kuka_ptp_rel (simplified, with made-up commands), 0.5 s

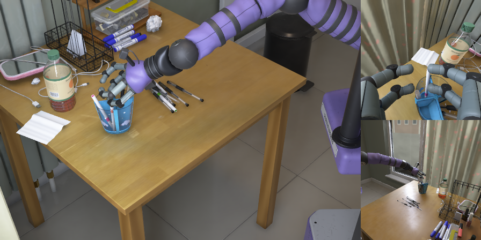R joints -75 58 48 68 73 -34 -17, -19 826 167, 5 87 -49, 99 1 11, 20, tips 18 -18 130, 18 18 130, -18 18 131, -18 -19 131. Torso joints 396. Camera -1167 592 1049, 76 2 -65, 1 -100 -2

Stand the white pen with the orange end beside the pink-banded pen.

PTP_REL {A1 -2.55, A2 -2.34, A3 -2.98, A4 6.74, A5 -12.06, A6 -14.93, A7 26.95}
GRIP(20.2)
